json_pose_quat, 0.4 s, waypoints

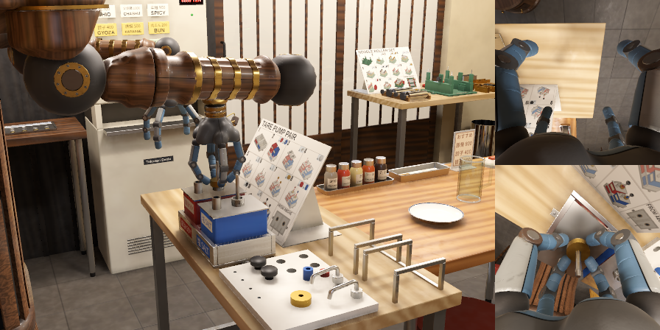R 521 234 144, 0 0 -100, -12 -99 0, 50, tips 0 -35 178, 34 0 178, 0 34 178, -31 -1 177. L 498 570 194, 1 -1 -100, -70 71 -1, 176, tips 0 98 179, 97 0 179, 0 -98 179, -98 0 179. Base. Camera -26 -1191 639, 39 87 -29, 91 -42 -2
{"right": {"position": [0.521, 0.234, 0.144], "rotation": [0.000, 0.998, -0.061, 0.000], "gripper": 0.050, "thumb": [0.000, -0.035, 0.178], "index": [0.034, 0.000, 0.178], "middle": [0.000, 0.034, 0.178], "ring": [-0.031, -0.001, 0.177]}, "left": {"position": [0.498, 0.570, 0.194], "rotation": [0.000, 0.378, -0.926, 0.008], "gripper": 0.176, "thumb": [0.000, 0.098, 0.179], "index": [0.097, 0.000, 0.179], "middle": [0.000, -0.098, 0.179], "ring": [-0.098, 0.000, 0.179]}, "base": [0.000, 0.000, 0.000]}

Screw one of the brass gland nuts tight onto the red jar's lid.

{"right": {"position": [0.521, 0.233, 0.141], "rotation": [0.000, 0.999, -0.042, 0.000], "gripper": 0.051, "thumb": [0.000, -0.033, 0.179], "middle": [0.000, 0.036, 0.179], "ring": [-0.037, 0.001, 0.179]}, "left": {"position": [0.498, 0.571, 0.194], "rotation": [0.000, 0.378, -0.926, 0.007], "index": [0.098, 0.000, 0.179], "middle": [0.001, -0.098, 0.179], "ring": [-0.098, 0.001, 0.179]}}
